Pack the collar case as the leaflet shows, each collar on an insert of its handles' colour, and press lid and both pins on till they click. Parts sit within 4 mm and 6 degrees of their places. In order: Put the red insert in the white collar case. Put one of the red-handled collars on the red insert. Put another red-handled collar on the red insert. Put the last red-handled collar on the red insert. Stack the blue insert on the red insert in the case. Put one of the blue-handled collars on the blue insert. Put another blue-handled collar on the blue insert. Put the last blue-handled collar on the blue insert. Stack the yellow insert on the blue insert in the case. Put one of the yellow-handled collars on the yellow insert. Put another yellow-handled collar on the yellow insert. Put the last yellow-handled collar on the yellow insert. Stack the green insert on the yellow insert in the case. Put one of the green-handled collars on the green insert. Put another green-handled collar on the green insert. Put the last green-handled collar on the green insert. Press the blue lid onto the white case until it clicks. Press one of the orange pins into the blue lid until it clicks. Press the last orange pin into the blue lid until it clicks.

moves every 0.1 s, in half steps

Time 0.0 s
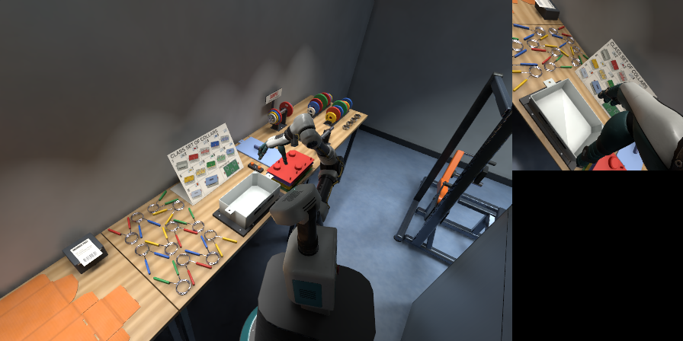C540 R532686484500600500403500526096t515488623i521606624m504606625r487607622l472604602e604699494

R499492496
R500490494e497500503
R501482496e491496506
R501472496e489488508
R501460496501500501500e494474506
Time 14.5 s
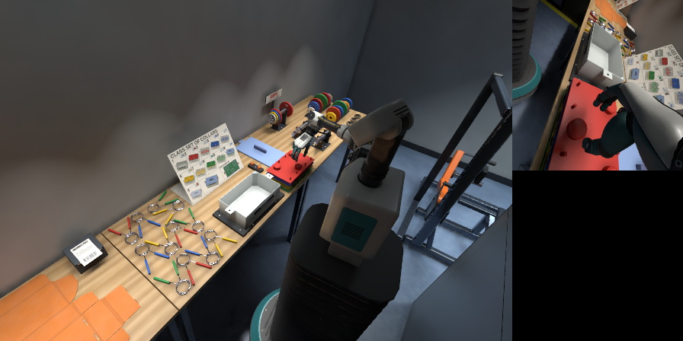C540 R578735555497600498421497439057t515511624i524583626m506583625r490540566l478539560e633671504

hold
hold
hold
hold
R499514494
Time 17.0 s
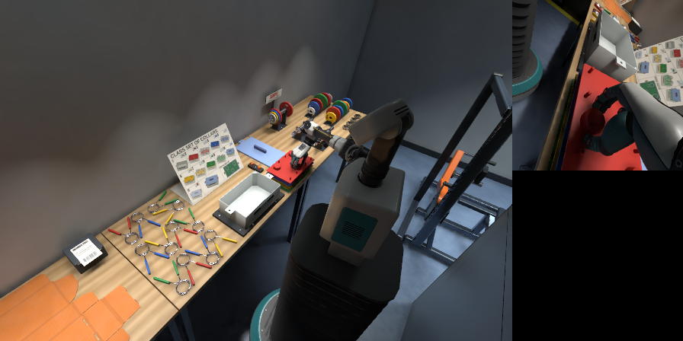C540 R579752555497600498421496439041t515519624i524575626m506574625r490540566l478539560e625683502

Rt500511500i500488500m500488500
Rt500505499i499496499m500498499
Rt502521495i498490497m500493497r500500497l501500498
Rt504536488i498484495m500487494
Rt504538486i498480495m499484494r500500497l501500497
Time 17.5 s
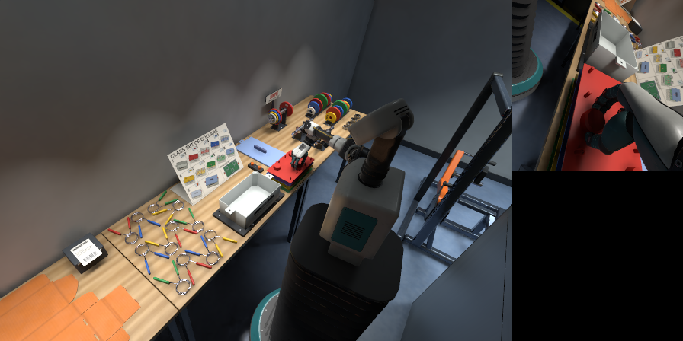C540 R579752555497600498421497439036t515522624i524573625m506572625r490540564l479539557e625683502

Rt504539485i498477494m499481493r500500497
Rr500500497l501500498
Rr500500497l500500498
Rr500500497l500500498
hold
Rr500501497l500501498
R501492496
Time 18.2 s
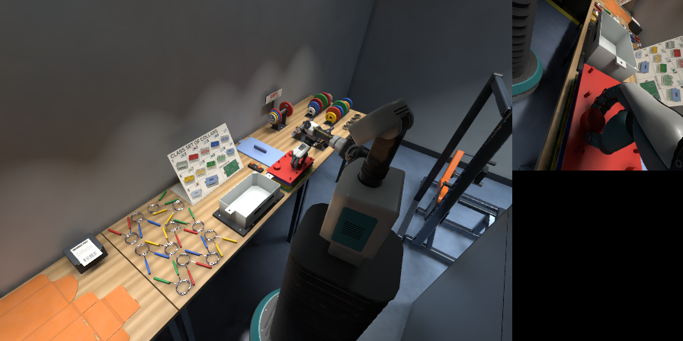C540 R579752555497600498420497439035t515522624i525573626m505572625r490540558l478540553e625683502

R501484496
R501466496i496477493r500501499l500501498
R501442496
R499418494
R496404492t505538485r499501499
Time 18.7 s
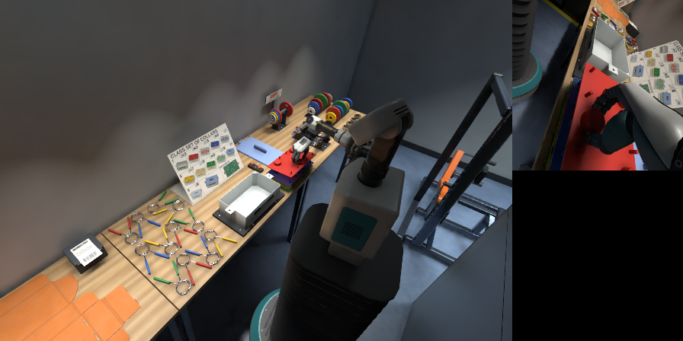C540 R579739555498600498421497439035t515522624i524573626m505572626r490541557l478541551e631676503

R482412484
R460438467
R437464451
R420482440
R413492436
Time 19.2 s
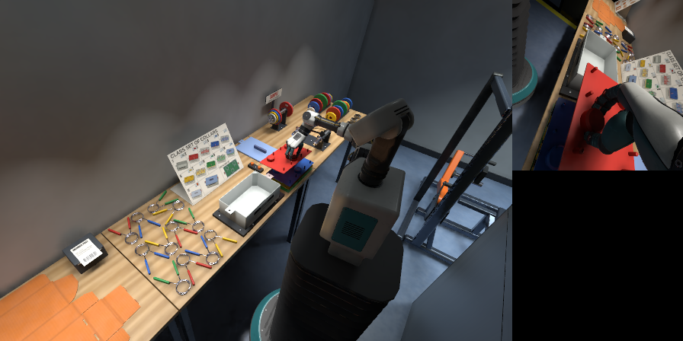C540 R565729545498600498421497439035t516522624i524573626m505571625r490542556l478541551e636667505

R409496432
R410496430t502538485r500501499
R413496430
R413496426
R417496424
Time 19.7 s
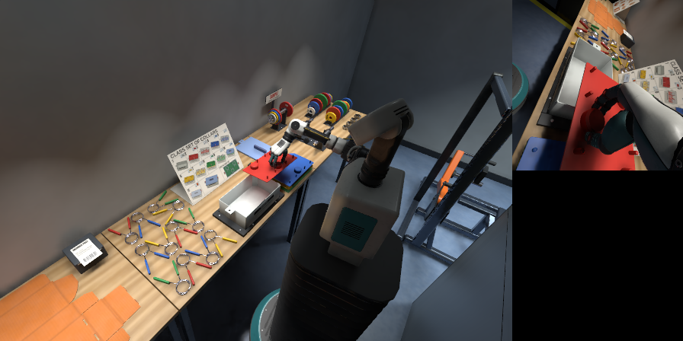C540 R545729529498600498420497439035t515522624i524573626m505571626r490543556l478541551e627684501

R420496420
R424496416503498502500
R430496411
R438496407
R449496402
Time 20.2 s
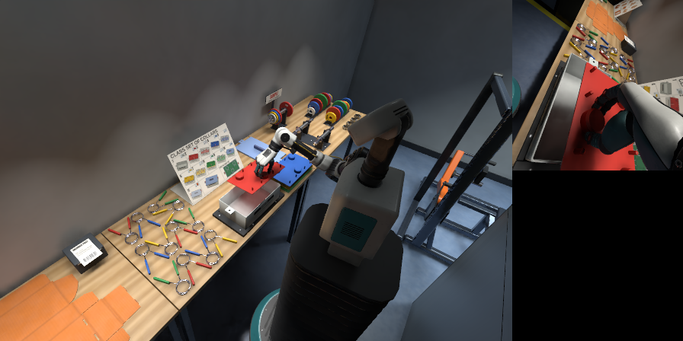C540 R524729505497600499421497439035t515522624i524573626m505571626r490543556l478541551e611703489

R461496397
R475496405
R486496426
R494494455
R499496479499500502500
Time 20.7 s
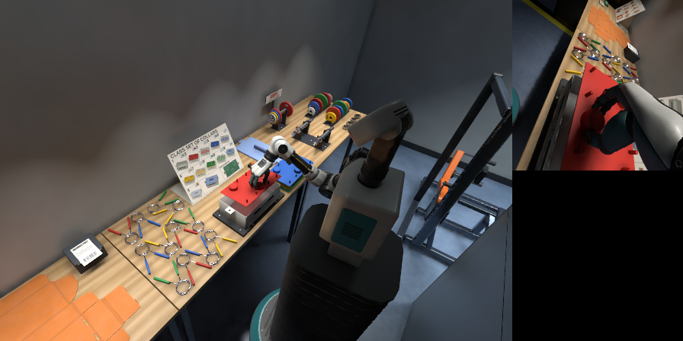C540 R519729487497600499421497439035t515522624i524573626m505571626r490543556l478541551e602715474

hold
hold
hold
R500504497
R500516497499498502500
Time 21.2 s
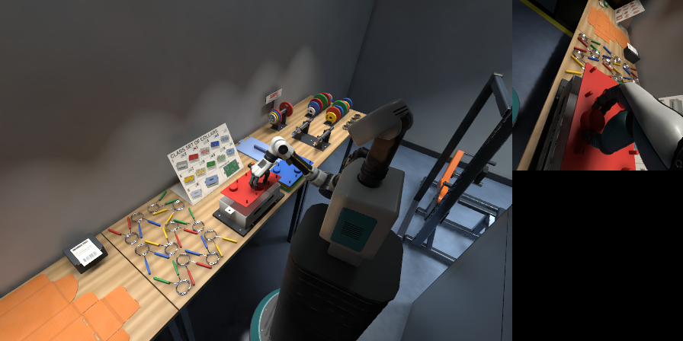C540 R519730487497600498421496439035t515522624i524573626m505571626r490543556l478541551e603715474

R500530497
R498536499499498502500
R498534499499498502500
R500524497
R500514500
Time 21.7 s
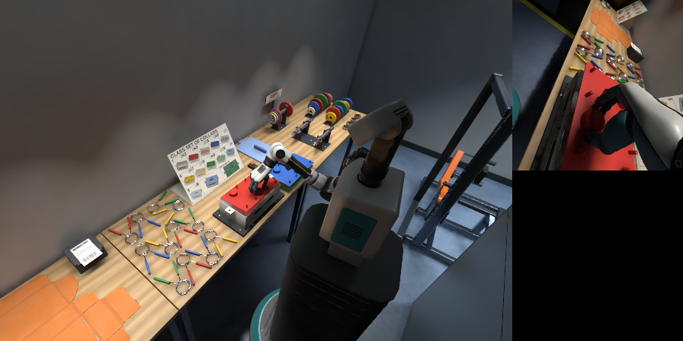C540 R519738487496600496422495438035t515522624i524573626m505571626r490543556l478541551e604717471

R500508503
R500508503
R499512502
R498518499
R500522497t502538485
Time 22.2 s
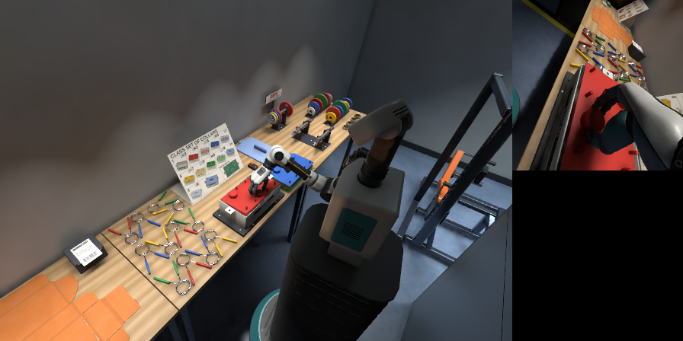C540 R519743488496600496422495438035t515522624i524573626m505571626r490543556l478541551e604718470

R501532498
R501540498
R501552498
R501558498
R501558498
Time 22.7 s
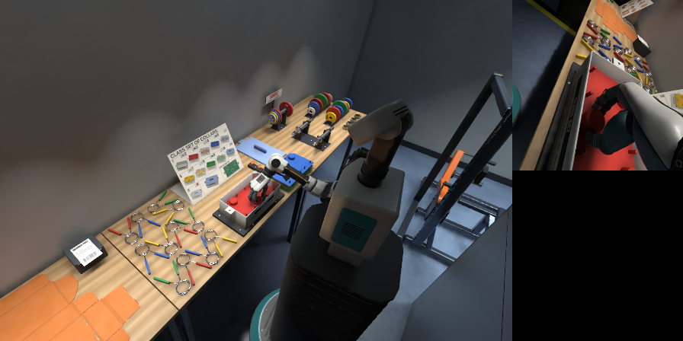C540 R519757488496600496422495438035t514522624i524573626m505571626r490543556l478541551e604720465

R500552497
R500542497
R501532496503500500500
R501522496
R502518494504502498500
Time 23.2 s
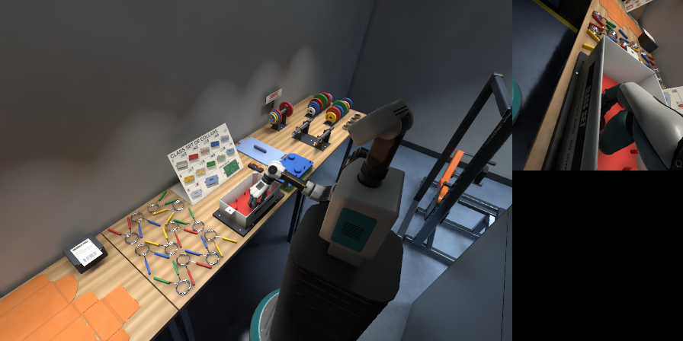C540 R519767488497600497422496438035t514522624i524573626m505571626r490543556l478541551e602722461

R501514496
R501508496
R501502498
hold
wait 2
R500498497t501520495i499488498m501490497
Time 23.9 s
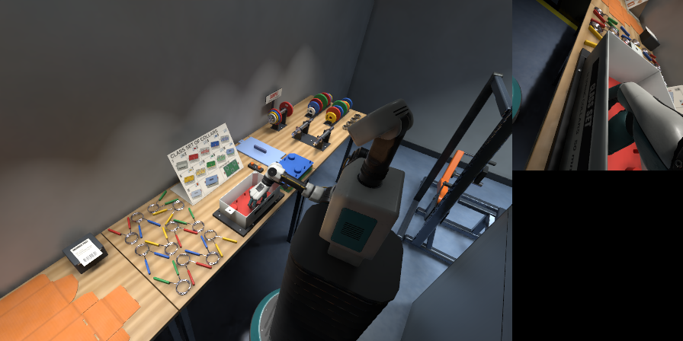C540 R520769487497600498421497438035t514522624i524573626m505571625r490543556l478541551e602722460

Rt501500500i500499500m500499500
Rt500498500i500502500m500502500
Rt500497500i500504500m499504500
Rt500491500i500510500m500510500r500499502l500499501
Rt500491500m501510500r501497503l501497503
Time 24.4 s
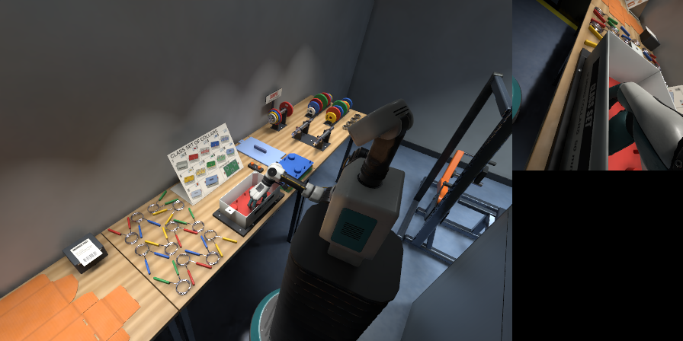C540 R520769487497600498421497438046t514516624i524578626m505576626r490542556l478541551e602722460

Rt501495500i500503500m501505500r500498506l501498505
Rt501500500r500499504
R501492498
R501484498r500500502l500501503
R501466498t500501500r500500502l500500504
